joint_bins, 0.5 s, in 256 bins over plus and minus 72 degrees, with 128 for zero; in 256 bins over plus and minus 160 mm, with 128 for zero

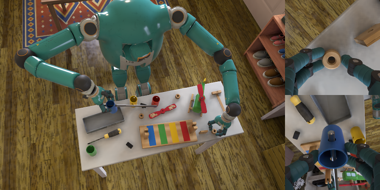R joints 66 86 -44 126 104 -69 -108, 394 -201 216, 11 41 -91, -96 27 0, 36, tips 0 -27 145, 12 26 146, -12 26 146. L joints 66 57 -55 58 -96 71 -123, 603 376 21, 15 -13 -98, -70 -72 -1, 25, tips 0 22 145, 12 -21 146, -12 -20 146. Torso joints 466. Base. Camera 853 -198 1238, -42 15 -90, 23 97 6

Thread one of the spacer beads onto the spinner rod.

128 128 128 128 128 128 128 43 128 128 128 128 128 128 128 128 128 128 128 128 128 128 128 128 13 128 120 125 128 135 126 128 135 126 128 128 128 128
